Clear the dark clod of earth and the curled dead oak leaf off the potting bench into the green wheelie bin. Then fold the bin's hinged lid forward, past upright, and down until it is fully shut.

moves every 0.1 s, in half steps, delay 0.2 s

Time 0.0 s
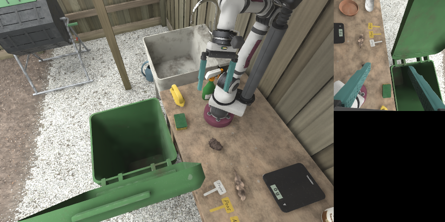C555 R531621351487587452402482494080

hold
R503516490501494498500
R505542474502484494500
R509568461503474490500
R511586453503466488500
R513596454504464487500
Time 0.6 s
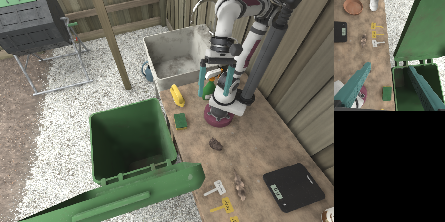C555 R532629346495588453402486484080

R515600456504464487500
R515604463502464486500
R514608473499464487500
R510610486498466487500
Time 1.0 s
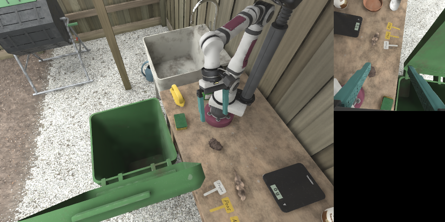C555 R535650337516589457409496459080

R509610498497466489500
R506608514495470488500
R505604526493472490500
R506598537493476490500
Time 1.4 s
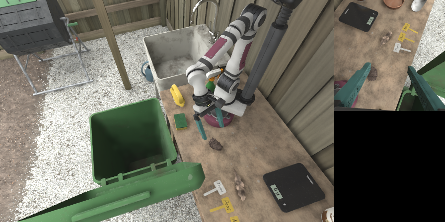C555 R537673336534586461422503438080

R506592543492478491500
R508588546490478491500
R509586548490478491500
R511580549490480493500
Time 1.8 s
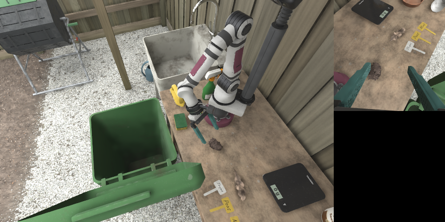C555 R538693345548579462434504425080

R511574549490482493500
R512564545491484495500
R512556539493486496500
R509538526495490496500
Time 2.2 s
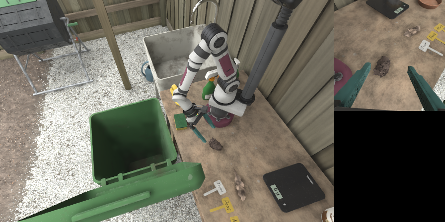C555 R541709355558572462444501417080

hold
R499502504
hold
R500500500501500502493
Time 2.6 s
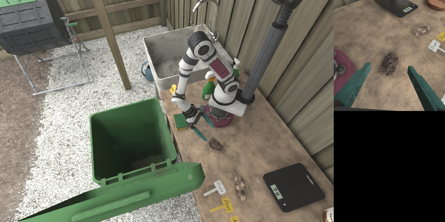C555 R542714358561570463448500415080

R508518494498502499500
R519546485495508495500
R528560481496512493500
R531560480496512493500
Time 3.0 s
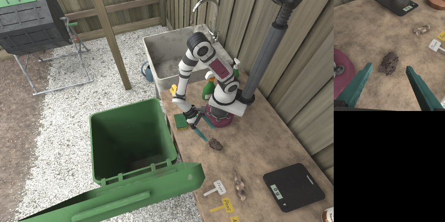C555 R544718357561569461446500416073

R526554480495510495500
R522546481497508497500
R519538485
R516532488500502500500
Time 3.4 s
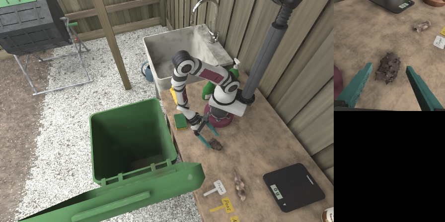C555 R550731352561564454440500420073

R510520493
R505508497
hold
hold
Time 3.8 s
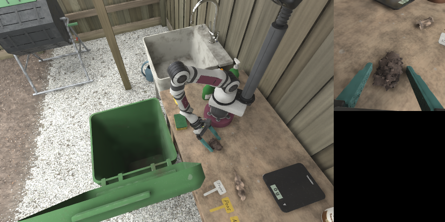C555 R552735351561564454440500420073

R500500500500500500473
hold
hold
hold
hold
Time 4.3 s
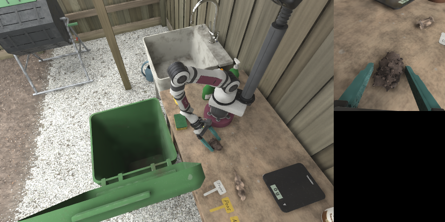C555 R552735351561564454440500420054

hold
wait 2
R495472496496502499500
R488442490495506496500
R475420487493510494500
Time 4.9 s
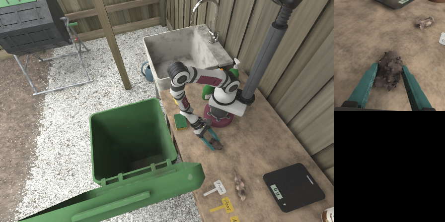C555 R552733350561564453439500421050

R462406487493512494500
R443404488494518498500
R426414489495524503500
R405436491498528508500
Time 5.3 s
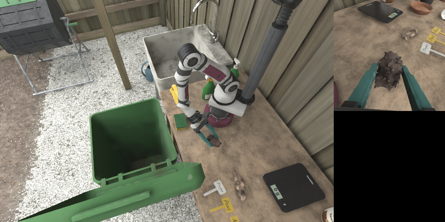C555 R544715348557561445432498427050

R391460496501532513500
R383488502504534516500
R378510505506536516500
R379528509508536517500
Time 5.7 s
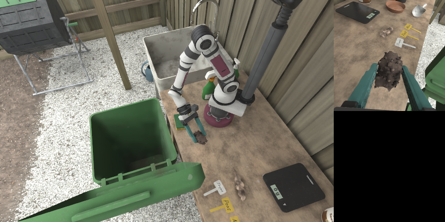C555 R522706347539565435418492443050

R382538514508534517500
R382544518506534516500
R385548523506534516500
R388552526506534514500
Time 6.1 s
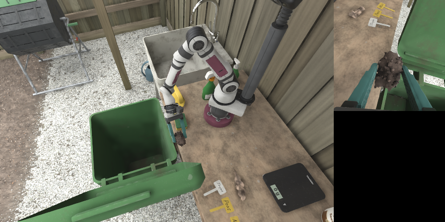C555 R495714350513571431408484465050

R392556529506532514500
R395562532507532512500
R401564534507532512500
R407566536507530510500
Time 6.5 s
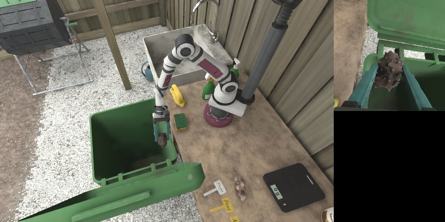C555 R475725354495574433404477483050

R412568537507528510500
R423564536508526509500
R432558533508524509500
R442550529506520508500
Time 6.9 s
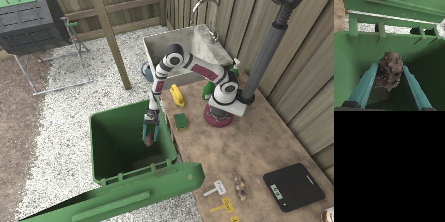C555 R457738361478576439404472500050

R454540524505516505500
R473522515503510503500
R490508505501506502500
hold
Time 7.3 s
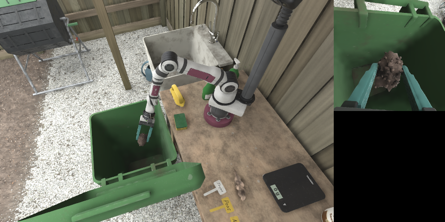C555 R448746366469577444406468510050

hold
R500500500500500500529
hold
hold
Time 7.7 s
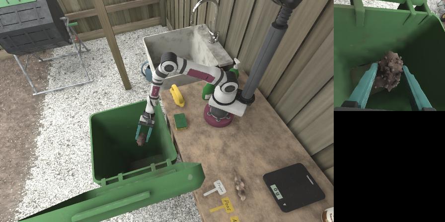C555 R447747366467577445406467510063

hold
R504496499
R522476488499496496500
R545452475498492491500
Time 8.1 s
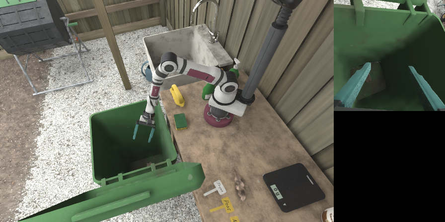C555 R448746366467577445406467511079

R563434468499488489500
R575426463498486487500
R584426460498486487500
R591432459498486487500
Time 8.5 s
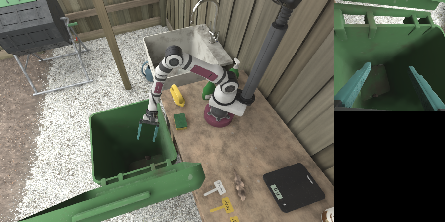C555 R460734360476578442404474504079

R596440461498484485500
R602448463501484484500
R610462465501482482500
R616472466502482480500
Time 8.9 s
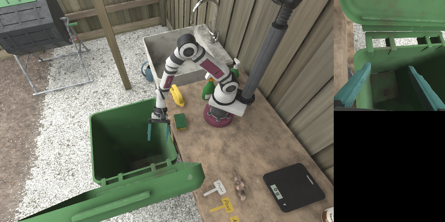C555 R479721352489580441402483495079

R620482468502482480500
R620488468504480480500
R619494463504480480500
R618498459504480480500
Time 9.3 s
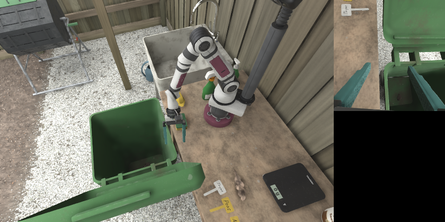C555 R504716346506582443402496483079

R612502449501480482500
R603506438500482485500
R596506427497484489500
R589506421496488493500
